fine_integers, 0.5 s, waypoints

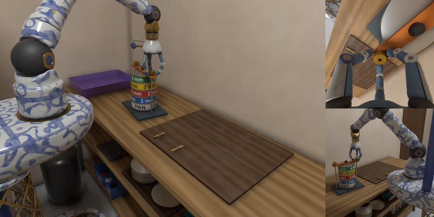R 569 27 244, 0 0 -100, 100 1 0, 39, tips 0 -27 147, 24 13 147, -24 14 147. Base. Camera -156 -725 553, 66 61 -43, 69 -72 3
56863,2683,24410,22073,22279,-22,3880,0,-2721,14651,2405,1347,14691,-2360,1396,14696,0,0,0

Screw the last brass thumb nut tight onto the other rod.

56851,2591,24392,6419,30702,35,2790,0,-2221,14651,1905,1047,14691,-1860,1096,14696,-1,-16,0
